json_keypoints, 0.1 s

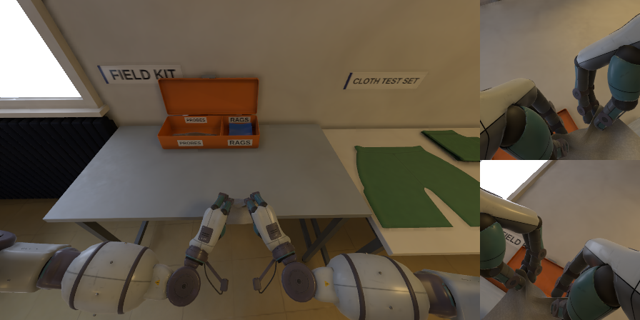R 514 -36 906, 81 31 -50, 46 19 87, 0, tips 23 50 152, 30 70 154, 6 69 154. L 513 42 904, 84 -29 -46, -43 16 -89, 0, tips 22 -52 150, 29 -71 153, 6 -70 153. Base. Head 0 45. Camera 196 0 1448, 71 0 -71, 0 -100 0
{"right": {"points": [417.0, -73.1, 966.2, 509.6, -38.1, 897.6, 518.8, -34.2, 915.0], "thumb": [22.7, 50.1, 151.8], "index": [30.1, 70.1, 154.4], "middle": [5.6, 68.5, 153.6]}, "left": {"points": [412.2, 76.5, 959.0, 509.0, 43.6, 895.4, 517.5, 40.3, 913.2], "thumb": [22.2, -51.7, 150.5], "index": [28.9, -71.3, 153.5], "middle": [6.2, -70.0, 152.8]}, "base": [0.0, 0.0, 0.000], "head": [0.001, 0.786]}

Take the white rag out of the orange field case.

{"right": {"points": [416.9, -74.1, 961.6, 508.3, -39.1, 891.5, 517.8, -35.2, 908.6], "thumb": [24.4, 67.9, 144.8], "index": [29.3, 55.1, 148.4], "middle": [6.1, 62.1, 150.6]}, "left": {"points": [412.0, 76.5, 954.5, 507.7, 43.6, 889.2, 516.5, 40.3, 906.9], "thumb": [23.3, -65.6, 145.0], "index": [29.4, -59.8, 149.2], "middle": [5.8, -66.5, 150.9]}, "base": [0.0, 0.2, 0.000]}
